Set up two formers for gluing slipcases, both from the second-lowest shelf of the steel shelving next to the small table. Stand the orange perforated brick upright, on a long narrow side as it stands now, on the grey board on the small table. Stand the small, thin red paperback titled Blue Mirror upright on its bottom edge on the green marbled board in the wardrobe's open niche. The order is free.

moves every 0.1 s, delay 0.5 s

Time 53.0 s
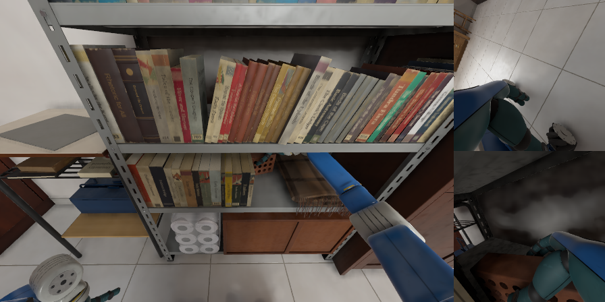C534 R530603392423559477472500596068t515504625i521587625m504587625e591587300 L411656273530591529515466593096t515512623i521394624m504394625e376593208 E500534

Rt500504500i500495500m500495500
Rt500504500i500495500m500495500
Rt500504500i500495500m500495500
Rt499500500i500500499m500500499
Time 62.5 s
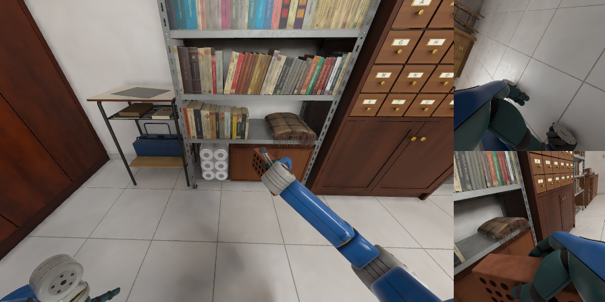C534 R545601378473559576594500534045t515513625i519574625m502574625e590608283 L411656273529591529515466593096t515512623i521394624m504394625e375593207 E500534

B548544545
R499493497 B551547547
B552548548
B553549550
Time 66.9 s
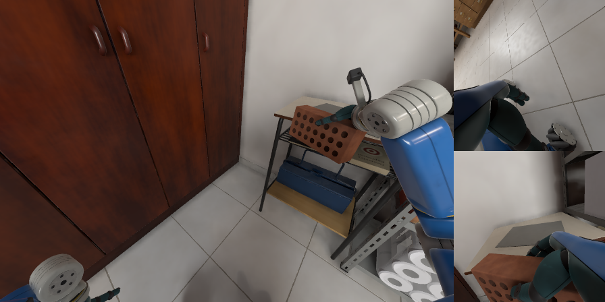C534 R576542359468559574592500540045t516513625i522574625m503574625e613577284 L411656273530591529515466593096t515512623i521394624m504394625e376593207 E500534

R539496541e495501509
R538497543501502500500e491504515
R538497542
R537497542501502499500
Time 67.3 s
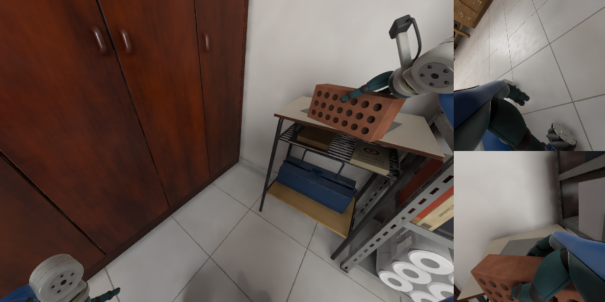C534 R588525361470559575593500537045t515513625i522574625m504574625e623556277 L411656273530591529515466593096t515512623i521394624m504394625e376593207 E500534

R536497541501502499500
R533497538
R527501531502502500500
R519505523
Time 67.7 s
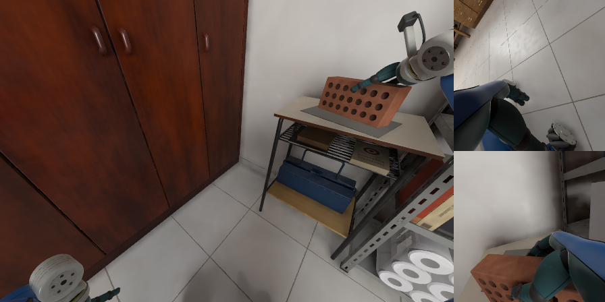C534 R604524376471559575593501536045t515513624i522574625m504574625e622555279 L411656273530591529515466593096t515512623i521394624m504394625e375593207 E500534

R509509512
R501509503501500499500
R497504497
hold
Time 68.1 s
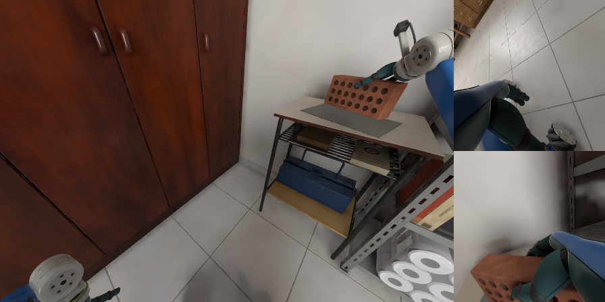C534 R619525393473559576594501534045t515513624i522574625m504574625e616553287 L411656273529591529515466593096t515512623i521394624m504394625e375593207 E500534

hold
hold
hold
hold
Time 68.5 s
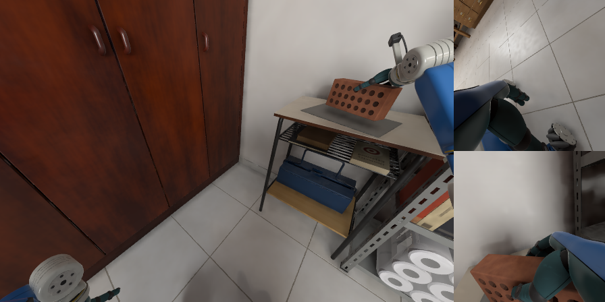C534 R626531400474559577595500532045t515513624i522574625m504574625e614554289 L411656273529591529515466593096t515512623i521394624m504394625e375593207 E500534

hold
R496491496
hold
R496491496
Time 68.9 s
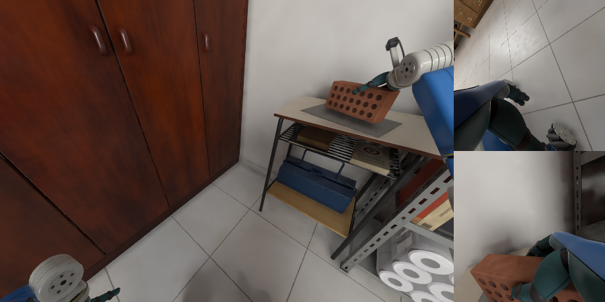C534 R625532400474559577595500532045t515513624i522574625m504574625e615555289 L411656273530591529515466593096t515512623i521394624m504394625e375593207 E500534

hold
hold
Rt510544485i498472491m501484494
hold
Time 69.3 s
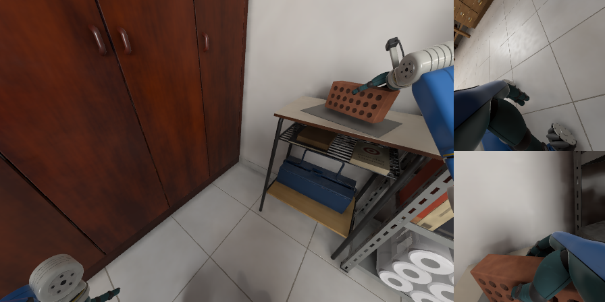C534 R625532400474559577595500532045t515513624i522574625m504574625e615555289 L411656273530591529515466593096t515512623i521394624m504394625e375593207 E500534

R498494496
R498496496
R499498496
R499498496
R498498496t506544485
